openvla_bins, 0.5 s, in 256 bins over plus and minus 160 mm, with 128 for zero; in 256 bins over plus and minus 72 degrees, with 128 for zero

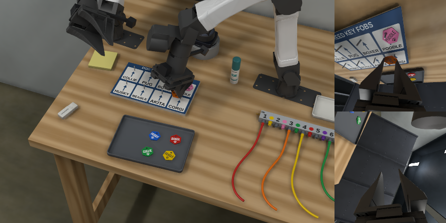R -163 -173 1415, 17 81 -56, 57 -54 -62, 42. L 30 -59 1554, -24 78 58, 65 57 -50, 29. Camera 1186, 0 -65 -76

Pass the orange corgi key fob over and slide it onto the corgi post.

128 128 128 128 128 128 141 128 135 137 128 128 128 65
